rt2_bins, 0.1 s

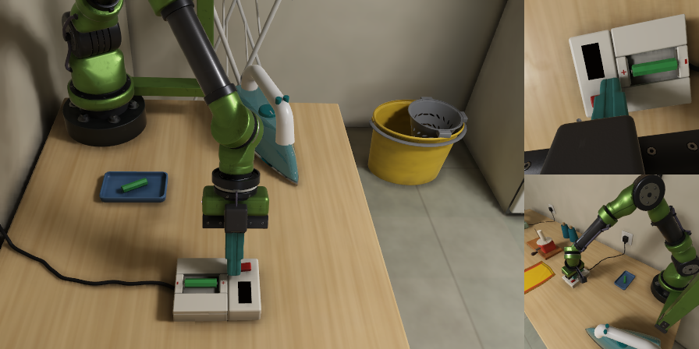R 431 270 49, 36 0 -93, 0 -100 0, 0. Camera 936 247 681, -75 8 -66, 5 100 6

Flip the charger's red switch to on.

0 128 128 128 128 128 128 252
